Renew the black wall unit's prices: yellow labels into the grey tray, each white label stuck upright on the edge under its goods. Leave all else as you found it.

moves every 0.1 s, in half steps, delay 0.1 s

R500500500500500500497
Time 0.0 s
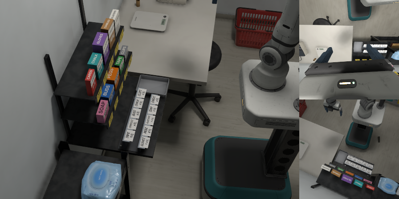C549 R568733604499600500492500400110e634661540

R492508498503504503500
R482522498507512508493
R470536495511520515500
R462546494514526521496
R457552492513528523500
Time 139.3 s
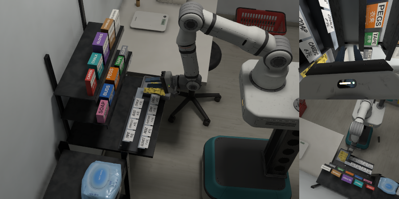C549 R495830559405526518475403505027e539723553

R511552431499500487500
R500550461498500491500
R492540488
R492526500
R495518503
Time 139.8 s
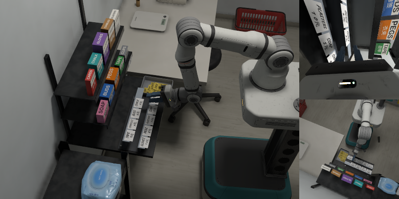C549 R496841547408534518467406507027e537729536

R496508499
hold
R500500500
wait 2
R485504503511500498500
R472506506521500497500
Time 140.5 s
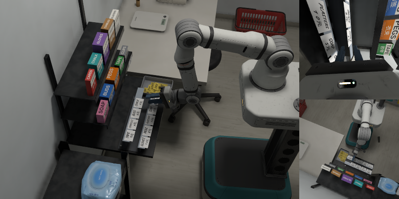C549 R495843547408534518467406507027e536731536

R468508505519500496500
R474506505513500497500
hold
R496500501504500501500
R500498500502500500500
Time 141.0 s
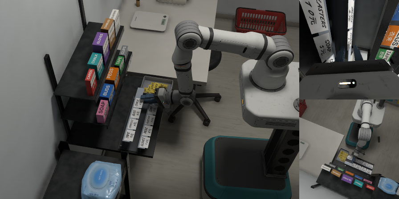C549 R489844548409534522464407494027e536732535

R500498500500500500473
hold
R500500500
hold
hold
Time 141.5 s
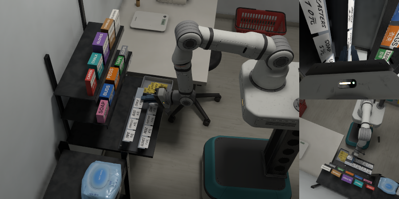C549 R489844548408533523465407494008e536732535

hold
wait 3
R500498500
R500496500
R500490500
hold
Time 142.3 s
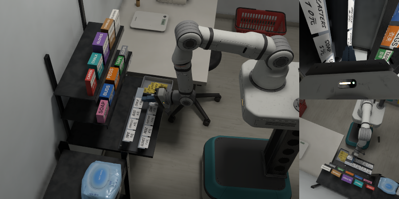C549 R489844548409534523464407494000e536732535

R500496500
hold
hold
hold
R500492500498500500500
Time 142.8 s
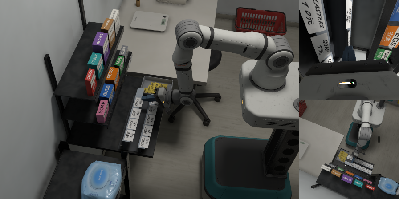C549 R489843548408533523465407494000e536731535

R498480498496500501500
R497458495492500510500
R494436490489500520500
R485410482486500526500
R479392475486500528500
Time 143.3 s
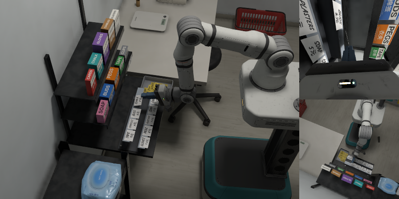C549 R488835547406528521471404499000e538726535

R472384469486500528500
R469386464489500524500
R465388464489502520500
R465390462492502519500
R464392461491500521500
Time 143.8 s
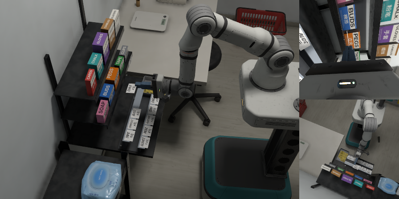C549 R481806539402509519492401510000e547709530

R457394462493500521500
R450398466493500523500
R445404469495500523500
R445430482497500524500
R446458492500498520500
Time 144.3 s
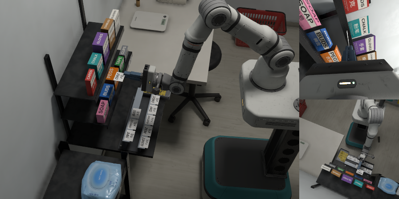C549 R469779530402492520512402517000e556697526

R457486501501498513500
R472502504
R487514503502500500500
R493522503504500499500
R496530501513502497500
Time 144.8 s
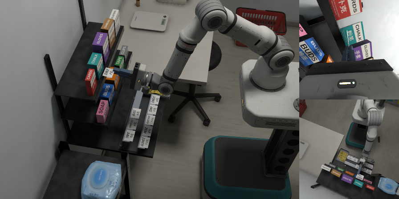C549 R460775529403482519521404517000e553701527

R498530502523504497500
R496530501526504495500
R489528502522504495500
R485520503514504493500
R483510502504502491500
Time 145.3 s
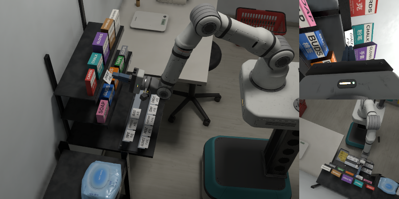C549 R458783530403482519518402499000e548707526

R485502503499500487500
R487498503496500483500
R487498503496500481500
R489498502496500483500
R491498502498500489500
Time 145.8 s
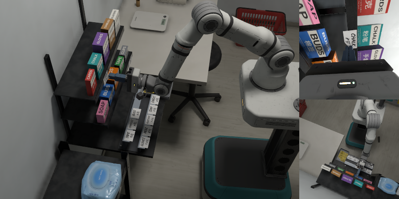C549 R454784530402495519505400499000e551704527

hold
hold
R498498500
R504498499
R506498499
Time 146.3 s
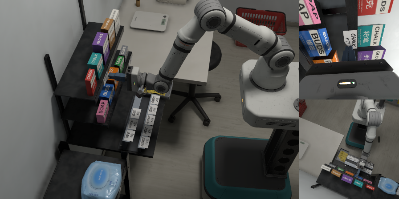C549 R454784530402500519500400500000e552701528

hold
hold
R496498501500500500516
R487498503500500500532
R485498503
R487500503
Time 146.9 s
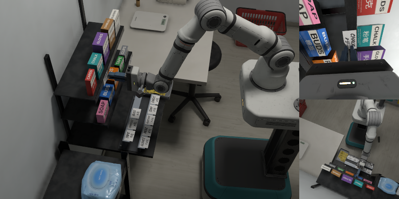C549 R454784530402500519500400500012e552701528

hold
hold
hold
hold
R495504497
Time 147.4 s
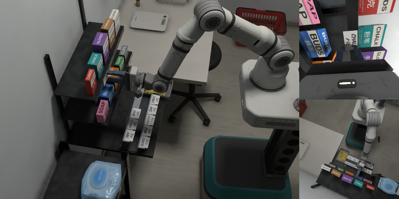C549 R453784531402500519500400500031e552702528

R492510488
R490510471
R487506456
R485502446
R487500446
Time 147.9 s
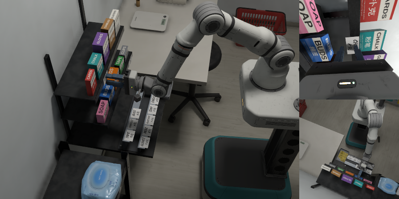C549 R452785525402499520501400500032e551704525

R506502462
R525500481
R526500495
hold
hold
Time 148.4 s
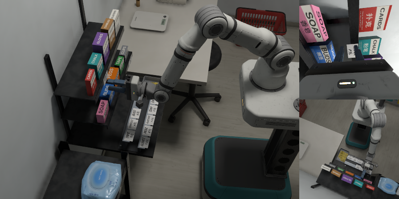C549 R455785518402500519500400500032e553704520

hold
hold
hold
R531508497497500493497
R562520497497500485500
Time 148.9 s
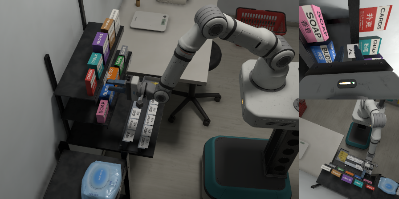C549 R455786518402500519500400500032e553704520

R584540502496500481500
R585564513496500481497
R578584519496500481500
R571590524496500481500
R566594527498500483500
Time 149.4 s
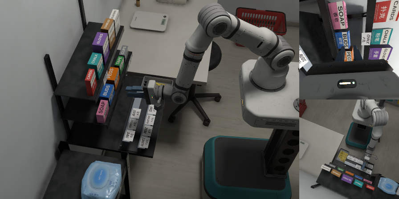C549 R475801521403517519483401503026e555701518

R563596530497500485500
R559598531497500485500
R555600531497500487500
R545602526499500487500
R532600521498500489500
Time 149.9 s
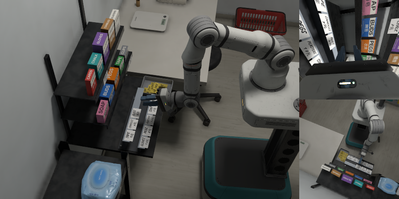C549 R491826529406530518471405506026e546714518

R513578513
R499552506
R493530503
R494516501
R496508501
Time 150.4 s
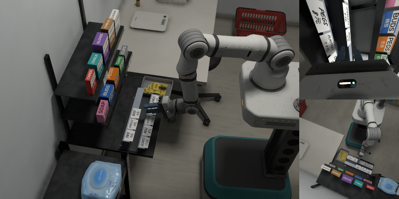C549 R492842531407533518467406506026e539730519

hold
hold
hold
R485504503511500498500
R471508504519500496500
R468510505520500494500
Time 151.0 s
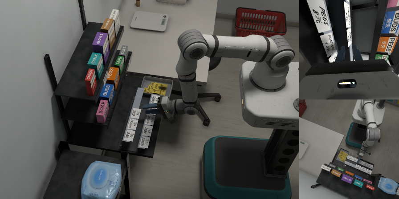C549 R491843531408533519467406504026e539731519

R474506505515500497500
R487502503
R496500501
hold
R500500500500500500474
R500500500
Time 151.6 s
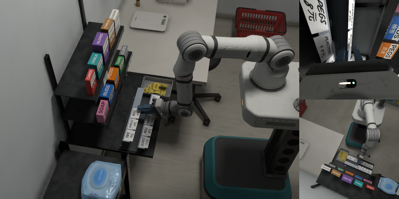C549 R486845532408533522465407494026e538733520

hold
hold
hold
hold
hold
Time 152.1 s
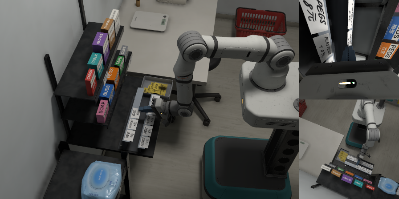C549 R486844532408533522465407494000e538733519

R500500500
R500496500
R500492500
R500490500
hold
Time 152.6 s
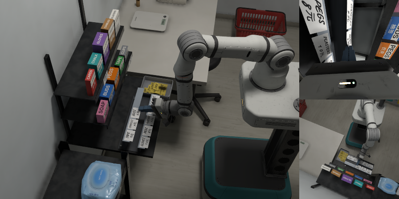C549 R485843532408533522465407494000e538732520

hold
hold
hold
R500492498498500500500
R501482496496500501500
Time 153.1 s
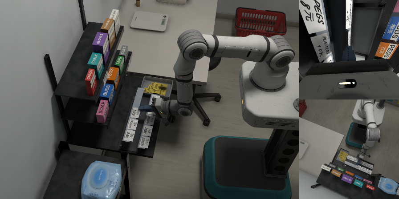C549 R485843532408533522465407494000e539731520

R499468496494500509500
R498458498490500516500
R495446497487500524500
R493438494486502528500
R488436489485502530500
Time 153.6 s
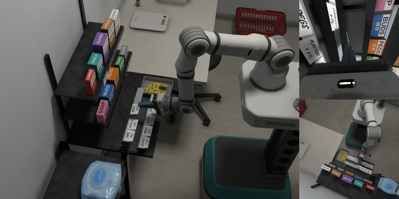C549 R485833531405523520477403502000e540727520

R483438484485500531500
R479442483485500531500
R473446484487500532500
R464454486489500532500
R455464492491500531500
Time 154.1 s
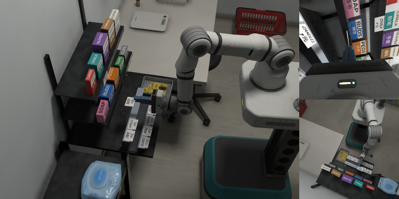C549 R479817527402498519504401515000e541726518

R455476498496500526500
R458488503500500518500
R468498505
R474504505501500504500
R485514503502500500500
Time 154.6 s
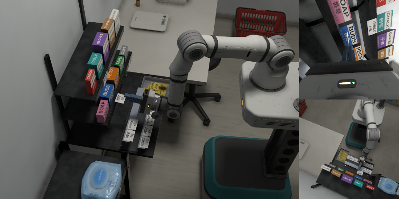C549 R469813527403482519521404517000e538732520

R493524503504500499500
R498528502515502497500
R498530502524504495500
R494530501526504495500
R491528502522504495500
